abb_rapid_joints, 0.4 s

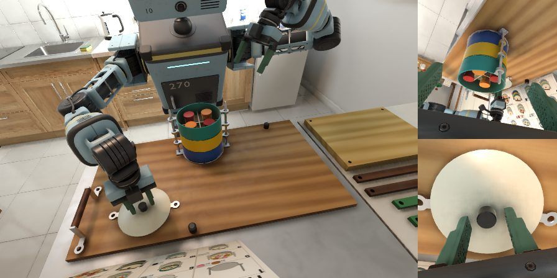R joints 111 25 -77 64 -101 97 -163, 639 -205 912, 0 -1 -100, -34 94 -1, 44. L joints 132 70 -58 136 124 -83 9, 325 197 1149, 21 -50 -84, 92 39 0, 110. Torso joints 393. Base. Camera 973 -30 1410, -75 8 -66, 16 98 -7
T_ROB_R: MoveAbsJ [110.7,25.1,-76.7,64.0,-100.7,96.6,-162.5], vmax, fine, tool0;
T_ROB_R: g_MoveTo 43.7;
T_ROB_L: MoveAbsJ [131.7,69.9,-57.6,135.7,123.9,-83.5,8.8], vmax, fine, tool0;
T_ROB_L: g_MoveTo 109.7;
Set_torso [393.2];
Set_base [0.0,0.0,0.0];

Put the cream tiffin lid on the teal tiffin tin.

T_ROB_R: MoveAbsJ [109.9,25.2,-76.7,63.8,-100.8,95.7,-162.8], vmax, fine, tool0;
T_ROB_R: g_MoveTo 3.7;
T_ROB_L: MoveAbsJ [131.7,70.0,-57.6,135.8,123.9,-83.5,8.8], vmax, fine, tool0;
